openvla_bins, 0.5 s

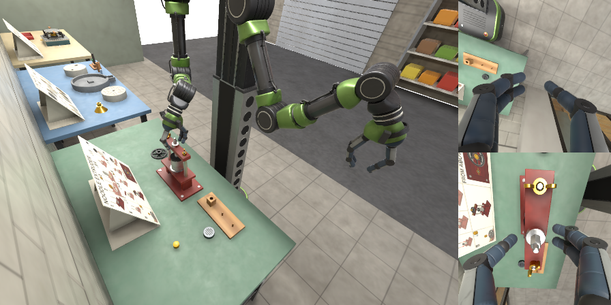R -240 -42 944, -8 75 65, 63 -46 62, 56, tips 0 -37 145, 12 36 147, -12 36 146. L 386 33 617, -9 76 65, 84 41 -36, 30, tips 0 24 146, 12 -23 147, -12 -23 147. Base. Camera 856, 9 -75 -65

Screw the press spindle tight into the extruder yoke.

128 128 128 128 128 128 80 128 134 128 128 123 128 128 123 128 128 128 128 128 128 128 61 128 128 128 128 128 128 128 128 128 128 128 128
